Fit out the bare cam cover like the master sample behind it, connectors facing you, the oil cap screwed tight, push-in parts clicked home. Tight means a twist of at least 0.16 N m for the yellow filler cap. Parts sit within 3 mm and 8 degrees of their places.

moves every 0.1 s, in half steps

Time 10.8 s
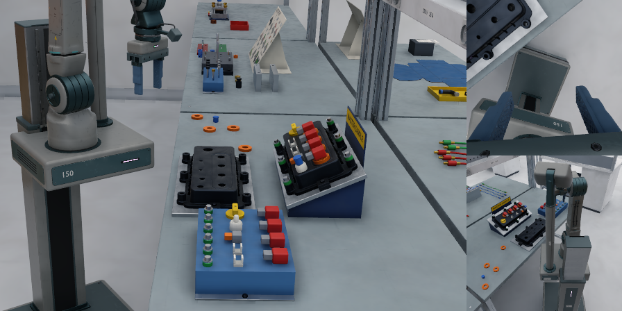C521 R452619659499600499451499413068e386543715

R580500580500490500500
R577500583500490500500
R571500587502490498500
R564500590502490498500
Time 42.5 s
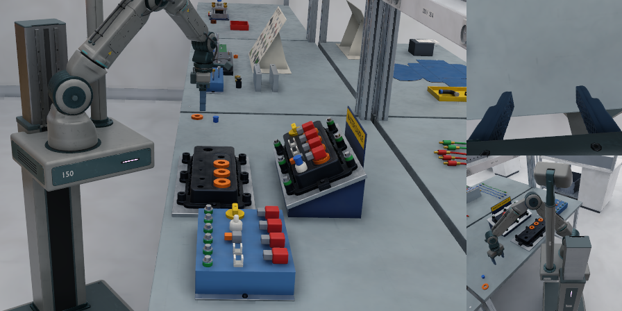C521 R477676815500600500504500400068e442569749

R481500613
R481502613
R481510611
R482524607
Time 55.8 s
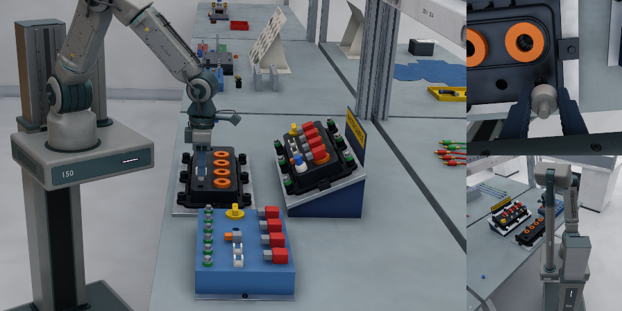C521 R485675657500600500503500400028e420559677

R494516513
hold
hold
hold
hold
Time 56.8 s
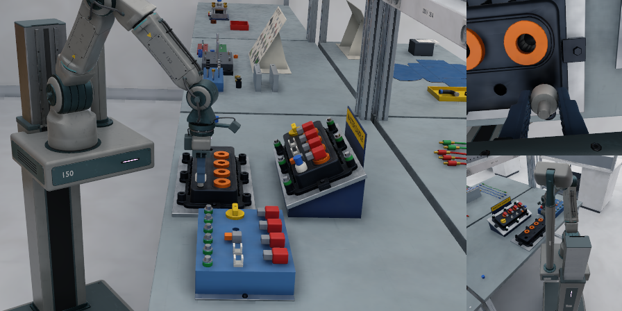C521 R485680658500600500504500400028e422561675

R500522502
R500528500
R500528498
R500530498
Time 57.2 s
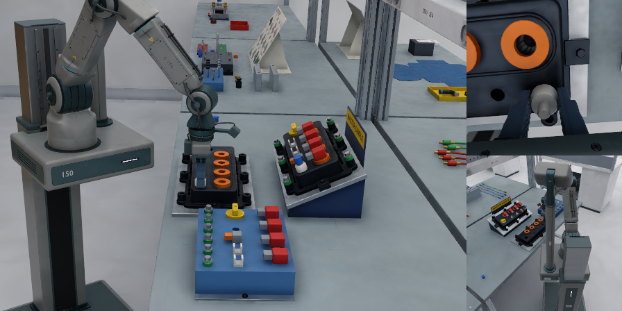C521 R484683658500600500503500400028e424563674

R500526498
hold
hold
R500512500
R500502500500500500513
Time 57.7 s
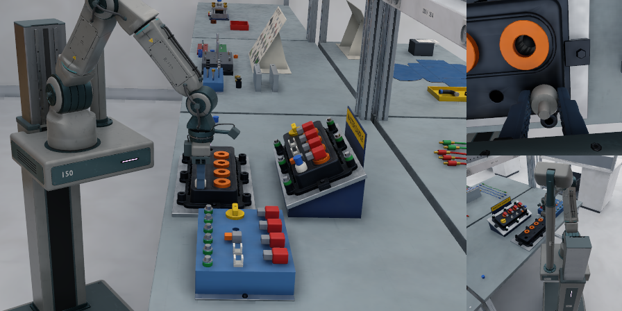C521 R484684658501600500504500400028e424563674

R500500500
hold
hold
R500496500
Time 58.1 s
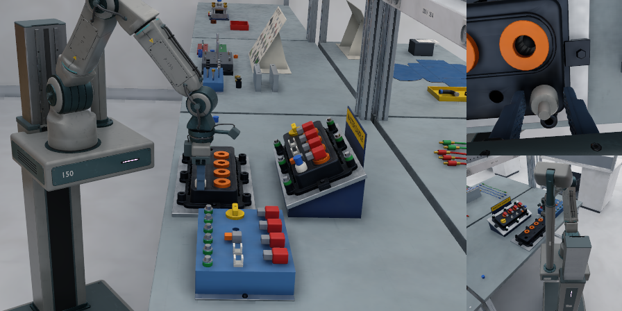C521 R485684658501600500504500400041e424563674

R500480500
R500462500
R500448504
R501444512500500500504
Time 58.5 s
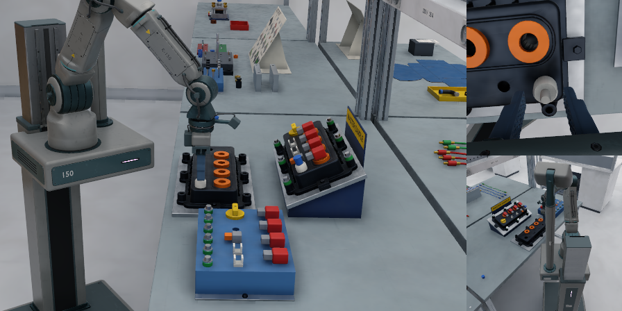C521 R485675658501600500503500400041e421560677

R501456542
R502476573
R501494597
R502504605
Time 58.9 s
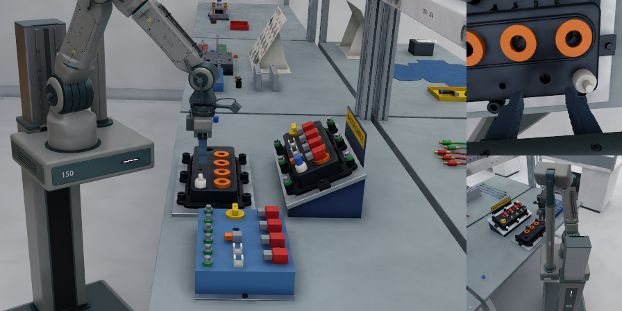C521 R485671675501600500504500400045e418555685

R502508609
R502510609
R502512609
R502510609
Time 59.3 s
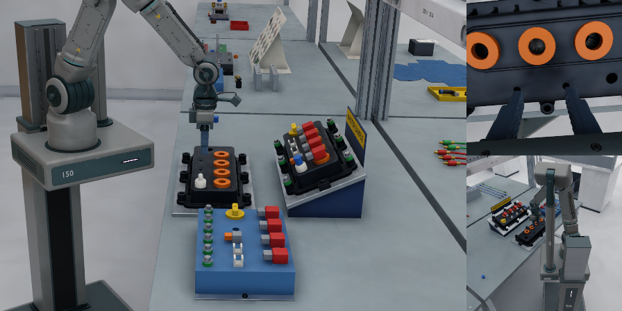C521 R485673698501600500504500400045e421553694

R504510609
R504510609
R504510609e527506529
R504510609
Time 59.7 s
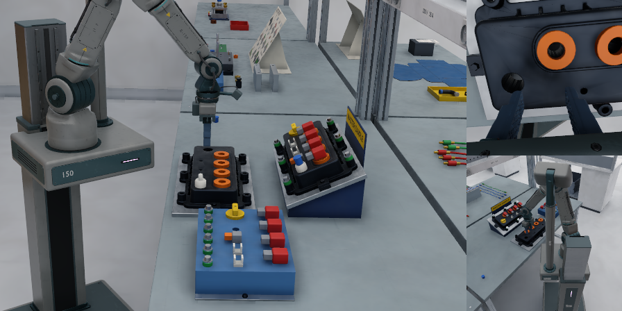C521 R486675721501600500504500400045e426554701

R502512609
R502510609
R504510609
R504510609
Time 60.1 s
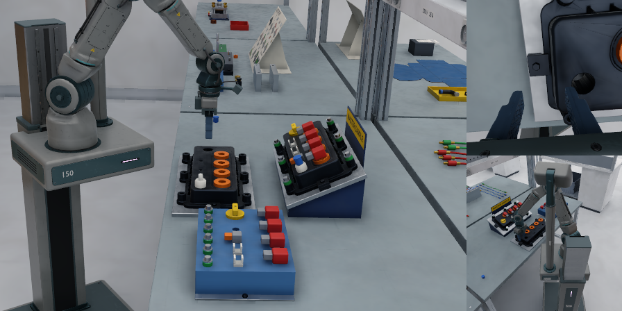C521 R486678745501600500504500400045e432556710

R504510609
R502512607
R502512607
R504510609
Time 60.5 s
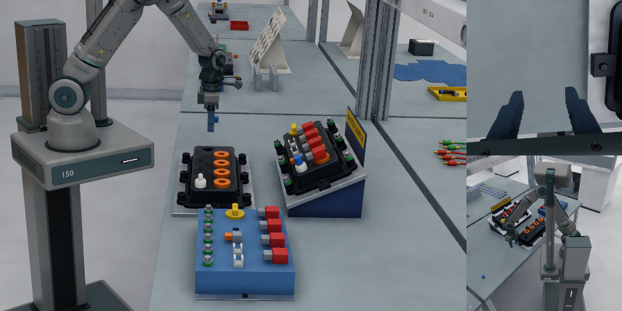C521 R487680768500600500503500400045e440560721

R503510611
R502510609
R502510607
R504510609
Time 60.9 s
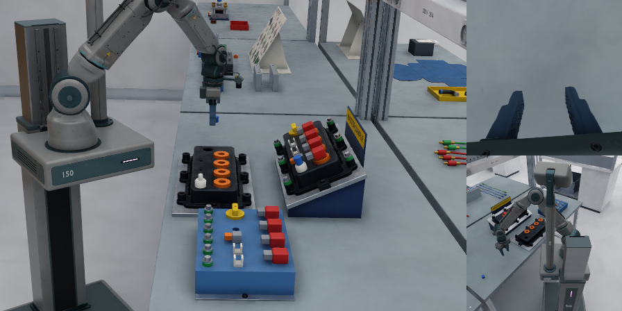C521 R487682792500600500503500400045e445567735

R504510609
R504510609
R502510609
R502510609
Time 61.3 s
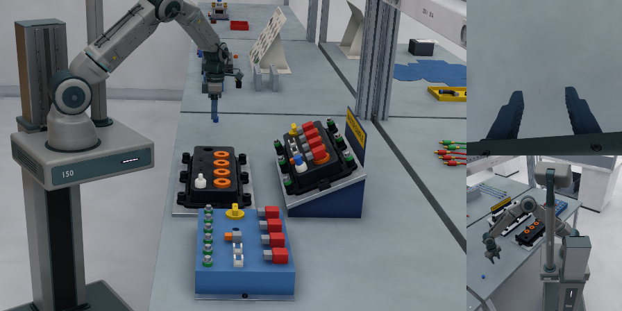C521 R488684815500600500503500400045e449576749

R504512609
R504512609
R502514605
R501514595
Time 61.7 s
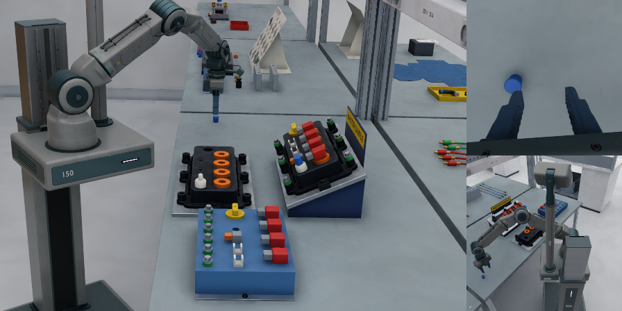C521 R488687838500600500503500400045e451589765

R500514568
R501512540
R502506518
hold
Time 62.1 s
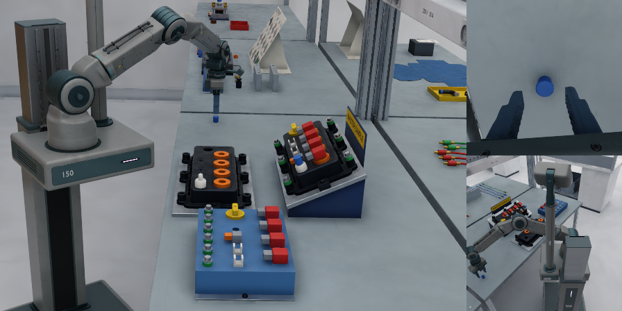C521 R489689846500600501503500400045e450598773

hold
hold
hold
R498510498
R498522498
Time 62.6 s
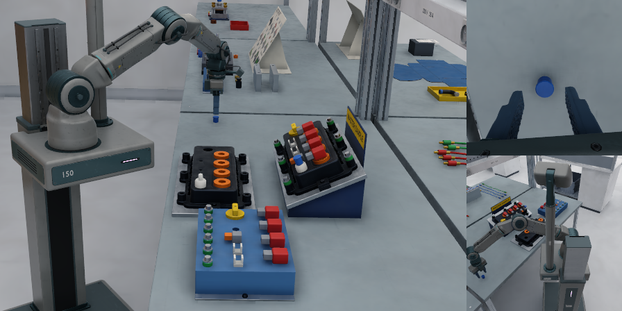C521 R488691845500600501503501400045e450598773

R498534498e510518501
R500538498
R500532498
R500520500
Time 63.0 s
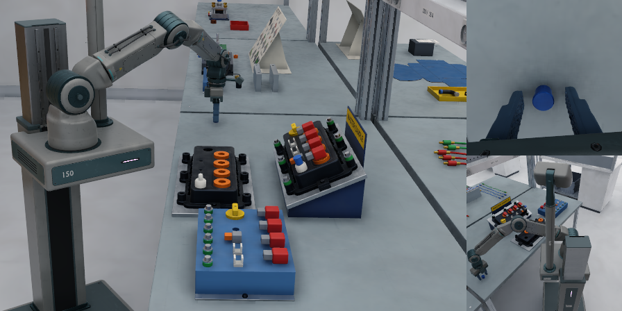C521 R489697845500600501503501400045e452602773

R498510500
R500504500
hold
R500500500500500500465
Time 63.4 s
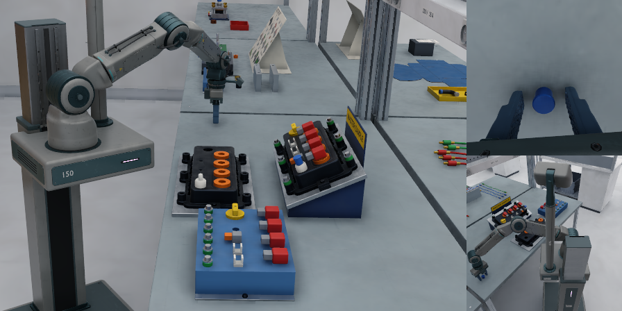C521 R488699845500600501503501400045e452602774

hold
hold
hold
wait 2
R498480498
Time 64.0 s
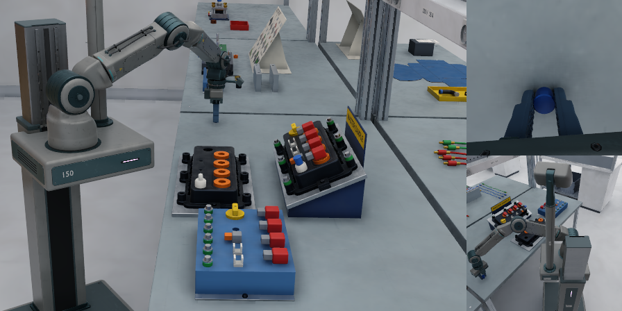C521 R488699845500600501503501400021e452602774

R499458494
R499436476
R499426454
R498434425
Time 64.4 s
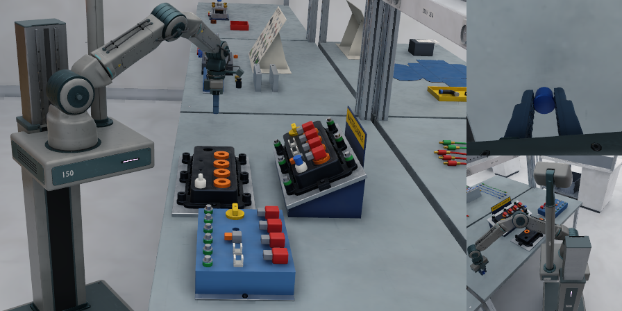C521 R488687840501600501503501400021e451593768

R495456403
R497476389
R497488387
R497492387
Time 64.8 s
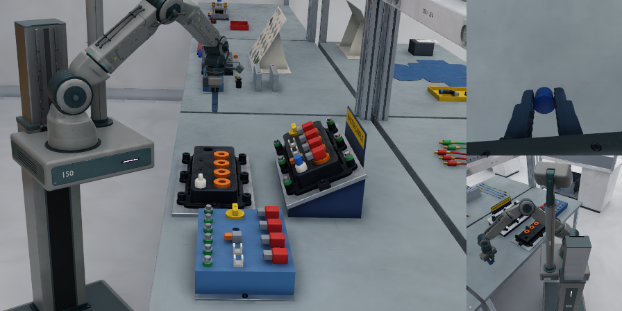C521 R488680818501600501504501400021e449577752

R497492387
R497490387e486458428
R497492387e484462428
R497492387
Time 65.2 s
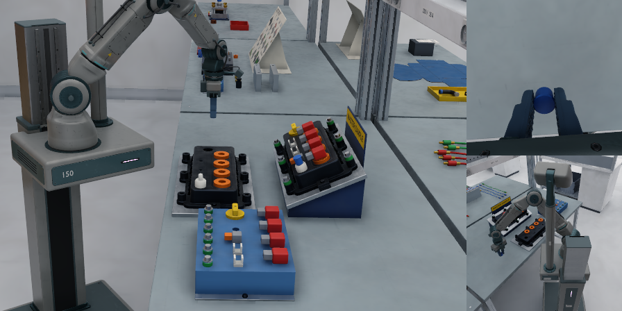C521 R487679794501600501504501400021e445568737

R497492389
R497490389
R497492389
R497492387
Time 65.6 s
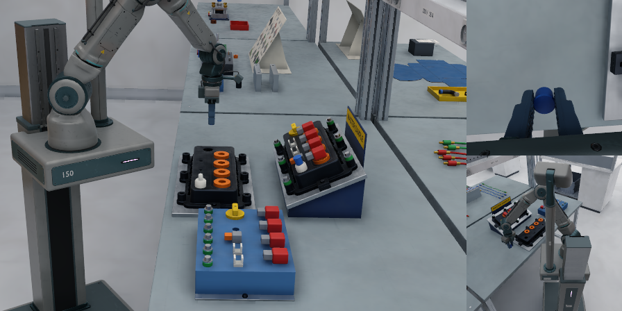C521 R487677771501600501504501400021e439560723

R497492387
R497490387
R497492389
R497492389
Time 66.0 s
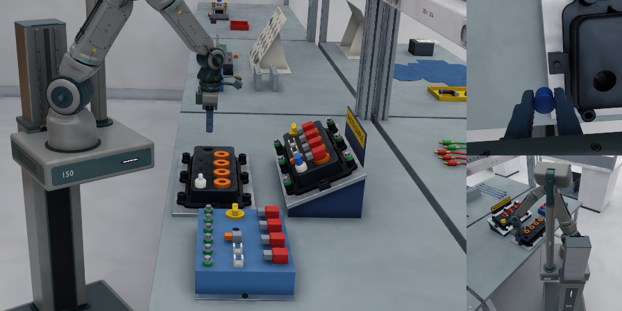C521 R486675746501600501504501400021e432556712

R497492389
R497492389
R497492387
R497492387
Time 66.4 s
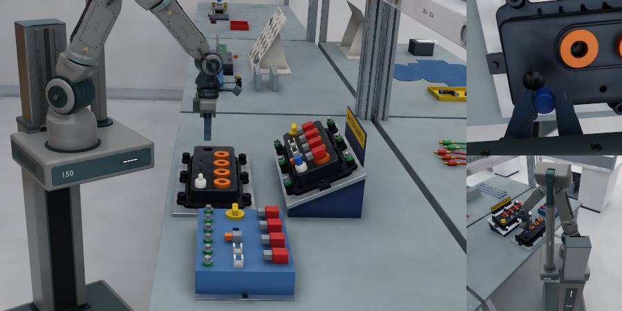C521 R486674722501600501504501400021e425553703

R497492389
R499492389
R499492387
R497492387
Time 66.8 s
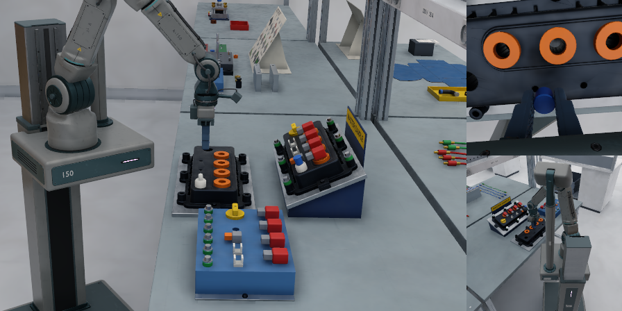C521 R485672698501600500504500400021e421553695

R497492389
R497492389
R497494389
R498496393e492516451
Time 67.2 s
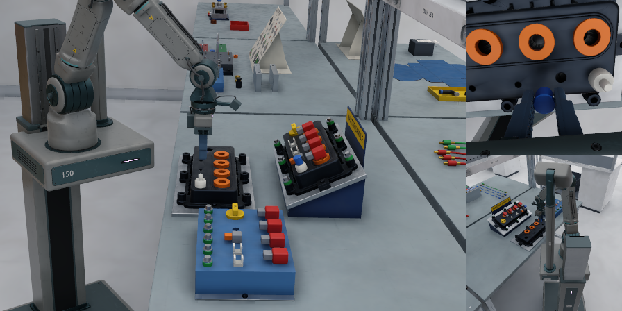C521 R485670675500600500504500400021e418555686

R499498401e494516451
R498502427e498514464
R499504456e502510480
R500504480
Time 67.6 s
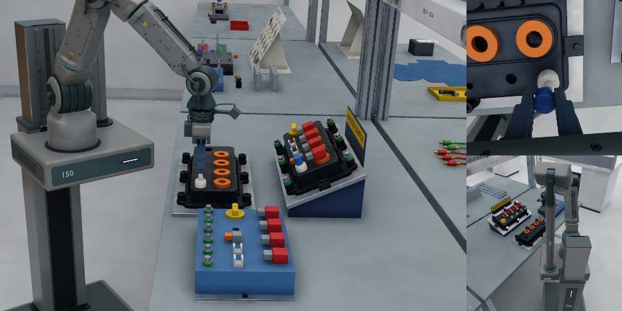C521 R484671658500600500504500400021e418558678

hold
hold
hold
hold
R498510502
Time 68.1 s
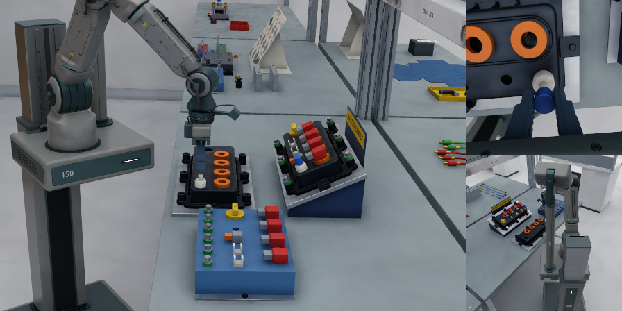C521 R484671658500600500504500400021e418558678

R498522504
R498528502
R500526500
R500524500
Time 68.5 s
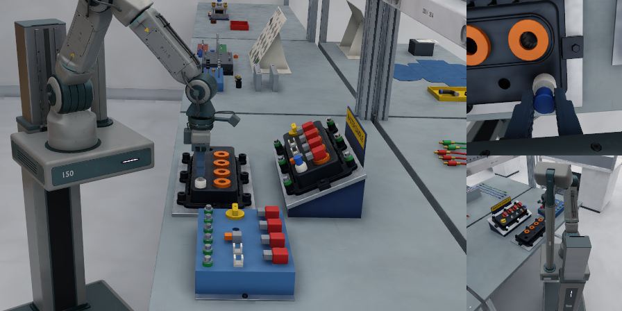C521 R484676658500600500504500400021e420560676

R500522500
R500522500
R500524502
R500526502
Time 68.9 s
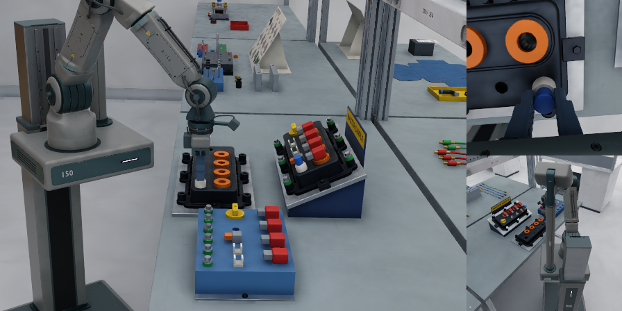C521 R484678658501600499504499400021e421560676

hold
hold
R500514502
R500502502502500502513
R500500502
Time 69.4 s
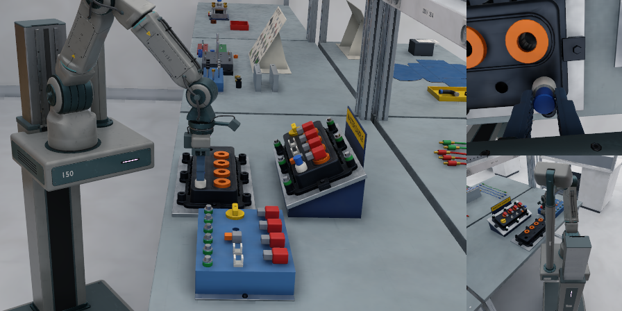C521 R484678658500600500504500400034e421561676

hold
hold
R500496498
R500482500
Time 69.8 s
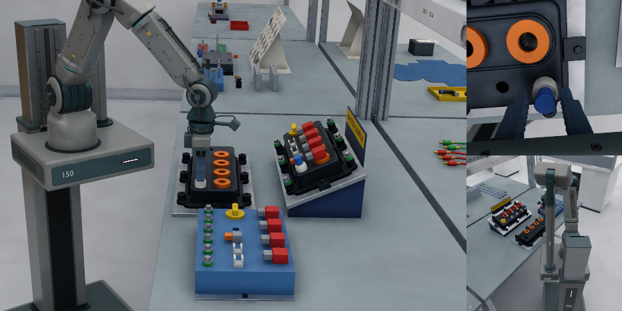C521 R484678658500600500504500400034e421561676

R500468502
R509458509500496500500
R524458519500490500500
R546470537500486500500
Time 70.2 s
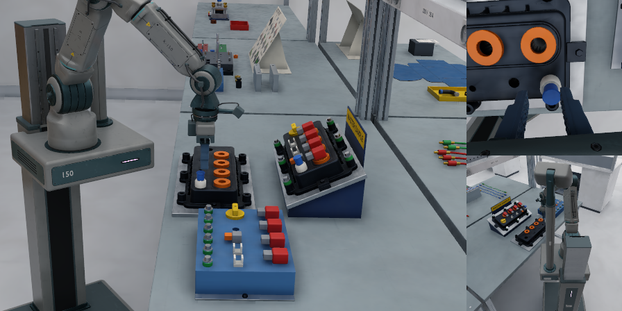C521 R488669661500600500508500400034e419558679

R566482556500482500500
R579494565500480500500
R581500568500480500500
R579504567500480500500
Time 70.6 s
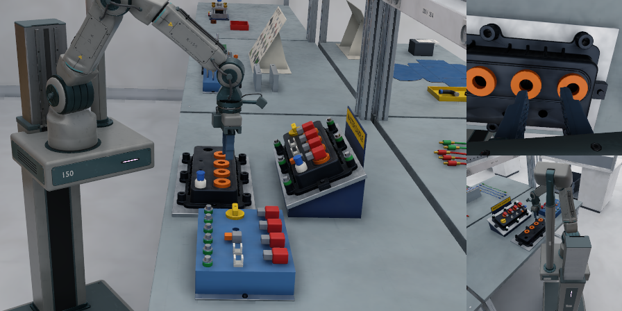C521 R504668675500600500522500403034e428562681

R579504567500480498500
R577506565500480498500
R568508558500482500500
R550510542500488500500
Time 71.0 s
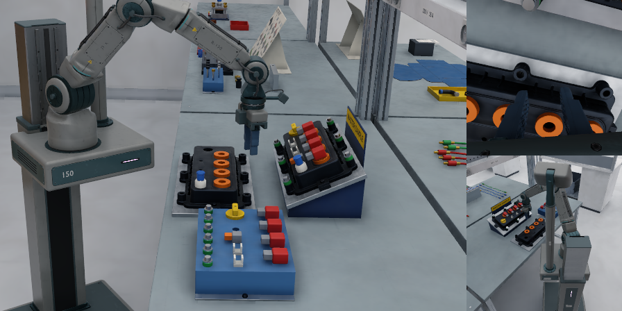C521 R519670688500600500536500407034e440569683

R530510523500492500500
R511506509
R504500502
hold
hold
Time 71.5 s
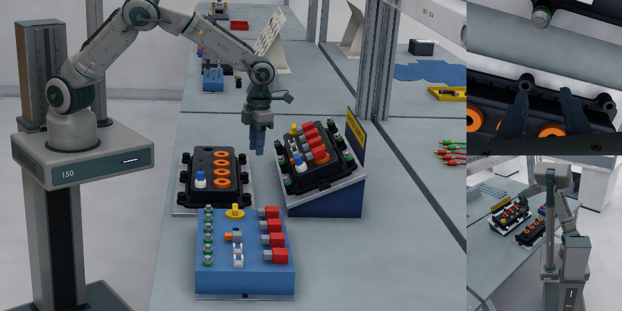C521 R522670690500600500538500407034e444571684

hold
B500500493
B500500481
R498500498 B499500466
R498500496 B499500453
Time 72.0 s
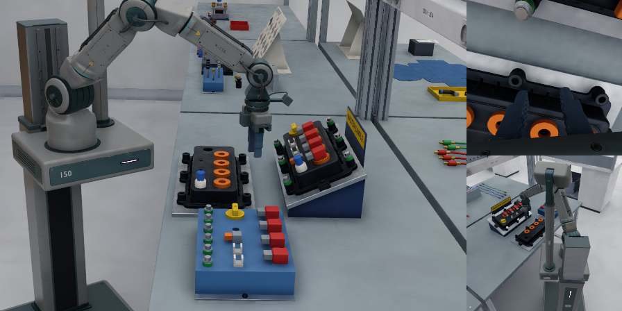C521 R520670683500600500533500406034e442571681

R498500498 B500500442
R498500496 B500500433
B500500428
B499500424
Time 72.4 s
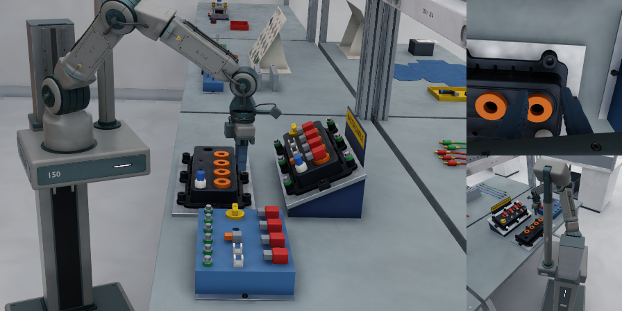C521 R509670656500600500515500401034e431571669

B499500423
B499500424
B499500428
B499500435
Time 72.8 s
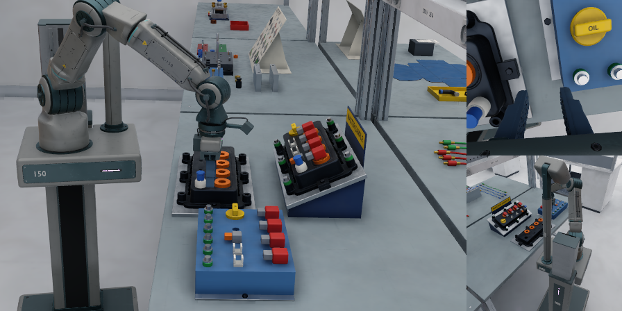C521 R489670629500600500493500400034e417571659

B499500444
B499500455
B499499468
R502500502 B499499481
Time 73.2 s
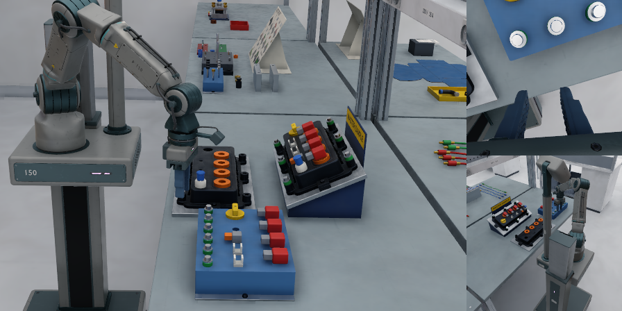C521 R475670615500600500480500402034e407571654

B501499495
R504500502 B509499507
B523500518
B537501530
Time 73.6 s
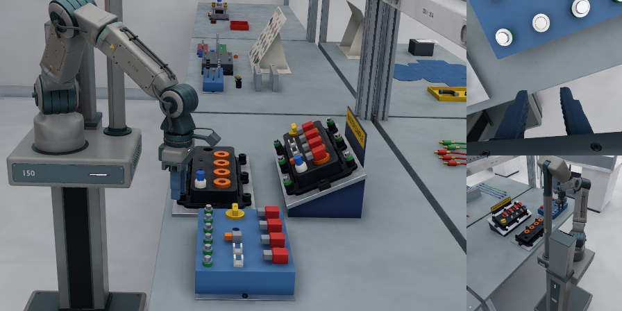C521 R474670610500600500478500402034e406571649

R500502498 B548502542
B556503547
B561504550
B563504551
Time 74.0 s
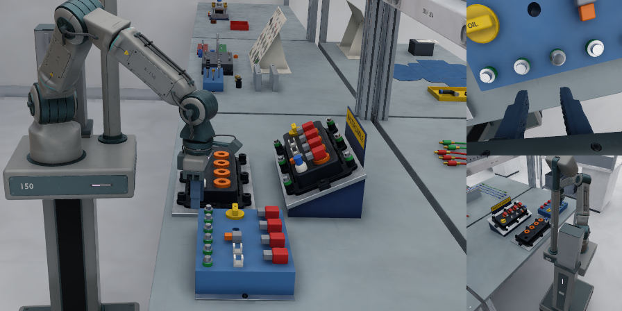C521 R487670598500600500489500401034e416571631

R502502500 B562504547
B558504542
R500500500 B550504536
B539503528
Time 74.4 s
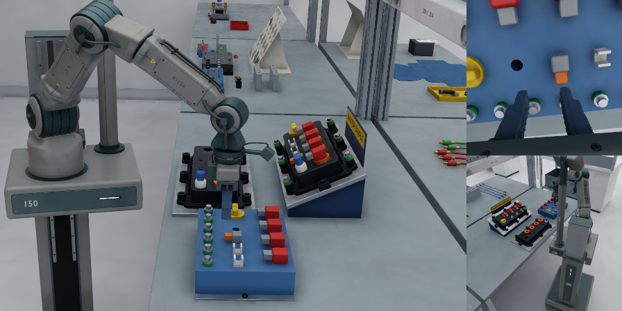C521 R504671588500600500501500400034e429571612

R498498502 B526503517
R496498500 B512502507
hold
R498498502
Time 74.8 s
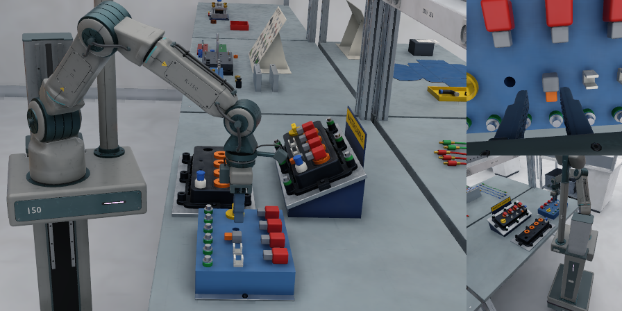C521 R509671585500600500504500400034e433571606

hold
hold
hold
hold
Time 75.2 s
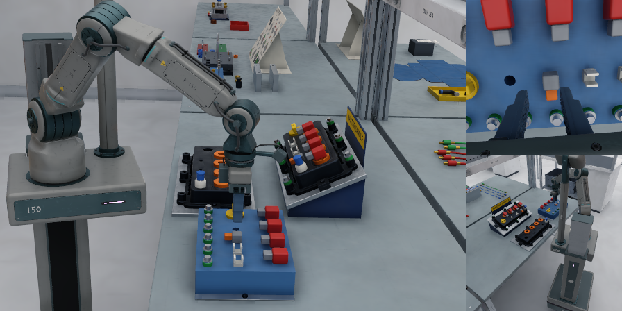C521 R508671585500600500504500400034e433571606

R501514494 B500500500
R500532486
R499548488
R501552492500502500500
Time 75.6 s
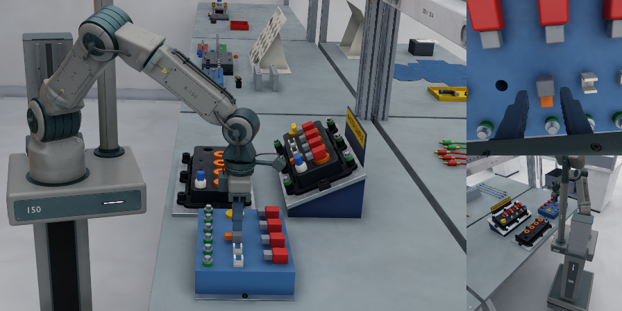C521 R508676583500600500504500400034e435574604

R500546498
R500534500
R500518500
hold
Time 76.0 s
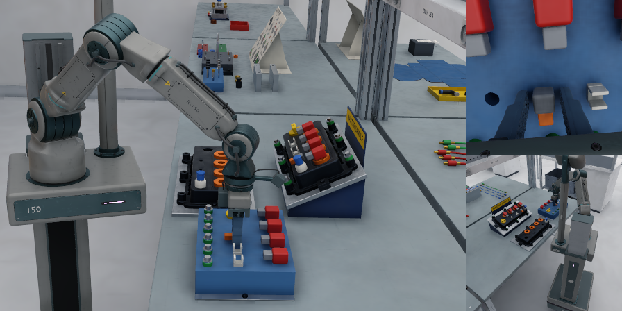C521 R508684583500600500503500400034e437577603

hold
R500498500500500500475
hold
hold
